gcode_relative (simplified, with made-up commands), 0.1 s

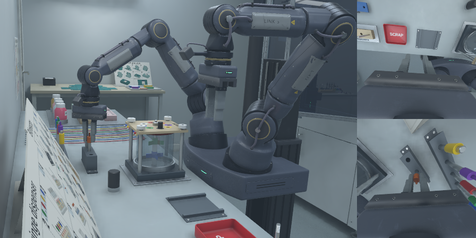R 534 -151 105, 0 0 -100, 87 -50 0, 15. L 309 341 280, 0 0 -100, 0 -100 0, 34. Base. Camera 722 1091 432, -38 -90 -19, -92 38 5

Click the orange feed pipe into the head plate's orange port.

T1 G91 G1 X-2.3 Y0.8 Z15.4 A-0.1 B0.1 C-0.2 S0.5
